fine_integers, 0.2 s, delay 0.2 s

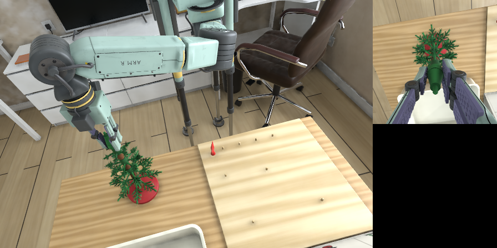R 650 -403 289, 0 0 -100, 21 98 0, 23. Camera 1044 -230 718, -66 5 -75, 25 96 -15
65002,-40261,28929,-3326,-31225,8,2350

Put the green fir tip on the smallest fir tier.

64990,-40255,28925,-14211,-28004,3,3850
